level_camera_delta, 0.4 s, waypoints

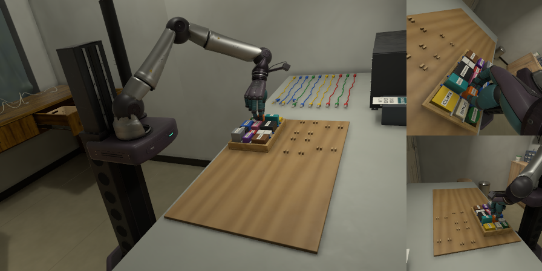R 157 445 1141, -3 100 -3, -44 -4 -89, 18, tips 15 33 125, 22 66 127, 3 66 127, -10 40 66, -21 39 60. Base. Camera 1300, -7 40 92, 99 17 0

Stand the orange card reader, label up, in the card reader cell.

R500502500500500500485t498504498i500495499m500495499r500500500l500500500
